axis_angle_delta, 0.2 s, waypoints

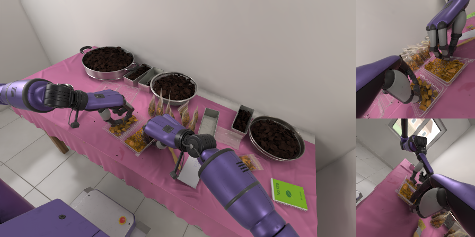R 582 -140 36, 18 34 -92, 12 93 36, 5, tips 27 66 218, 41 97 220, 10 98 219, -18 73 103, -38 71 94. L 614 69 31, 23 -16 -96, -87 41 -28, 0, tips 29 -66 195, 33 -98 198, 10 -76 130, -17 -70 115, -38 -68 104. Camera 169 -429 779, 62 25 -74, 47 -87 10

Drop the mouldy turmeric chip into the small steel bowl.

right position: 0.0 0.0 0.0; rotation: -0.75 -0.03 0.66 0.1; gripper: 0.0; thumb: 0.1 0.5 -0.1; index: 0.0 -0.3 -0.1; middle: 0.0 -0.1 -0.1; ring: 0.0 0.0 0.0; little: 0.1 0.0 0.0
left position: -0.1 0.0 -0.6; thumb: 0.0 0.0 0.0; index: 0.0 0.0 0.0; middle: 0.0 0.0 0.0; ring: 0.0 -0.1 0.0; little: 0.0 0.1 0.0
